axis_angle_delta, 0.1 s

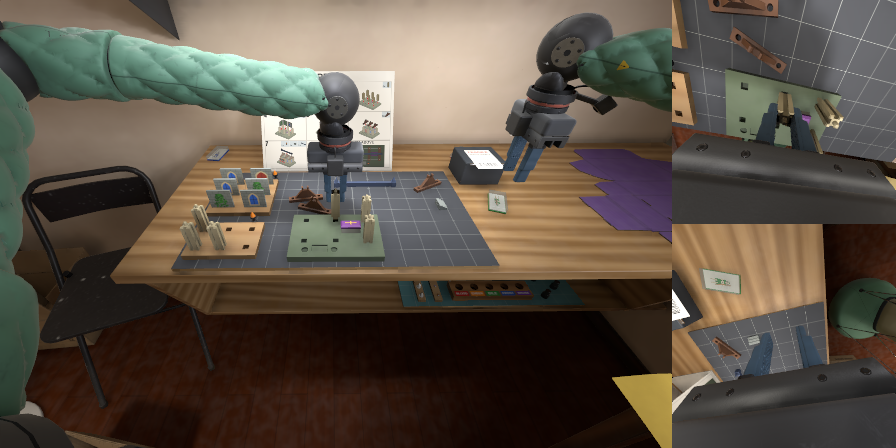R 705 -224 182, 1 0 -100, -97 -23 0, 34. L 657 136 100, 1 0 -100, 22 -97 0, 19. Camera 145 18 462, 74 17 -65, 22 -98 0

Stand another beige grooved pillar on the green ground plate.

right position: 0.0 0.0 0.0
left position: 0.0 -0.1 -0.4; rotation: -1.00 -0.01 -0.02 0.1; gripper: 0.0
